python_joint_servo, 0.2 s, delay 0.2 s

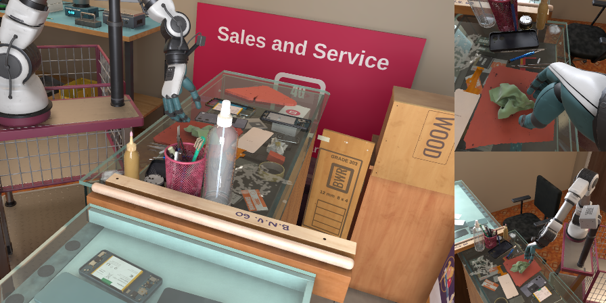R joints -71 20 -11 117 -31 39 154, 593 334 970, 14 51 -85, 49 -78 -39, 45, tips 15 16 124, 21 77 125, 4 77 125, -13 78 122. Camera 1604 -86 1441, -77 42 -48, 43 90 10
arm.servo_j([-1.231, 0.341, -0.188, 2.036, -0.547, 0.685, 2.681])
arm.gripper.move(0.045)
arm.move_thumb(0.015, 0.016, 0.124)
arm.move_index(0.021, 0.077, 0.125)
arm.move_middle(0.004, 0.077, 0.125)
arm.move_ring(-0.013, 0.078, 0.122)

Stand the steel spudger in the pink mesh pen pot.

arm.servo_j([-1.198, 0.295, -0.228, 2.046, -0.678, 0.774, 2.522])
arm.move_index(0.021, 0.078, 0.125)
arm.move_middle(0.004, 0.076, 0.125)
arm.move_ring(-0.012, 0.078, 0.122)
